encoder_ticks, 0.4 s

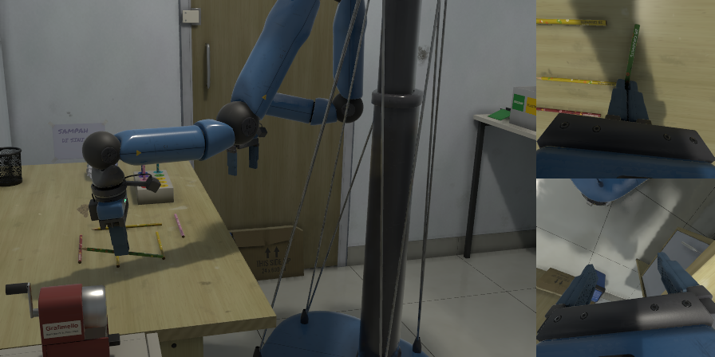R joints -15 -10 110 0 -100 34, 363 -139 41, 0 0 -100, 32 95 0, 94. L joints 54 25 68 4 -102 -29, 365 590 54, -4 -16 -99, -42 90 -13, 6. Torso joints 694. Base. Camera -309 1665 576, 30 -91 -28, -95 -31 1
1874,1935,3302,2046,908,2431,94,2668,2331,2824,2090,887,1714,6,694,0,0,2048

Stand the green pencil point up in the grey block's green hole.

1874,1934,3302,2047,908,2431,94,2604,2156,3119,2275,872,1678,0,694,0,0,2048
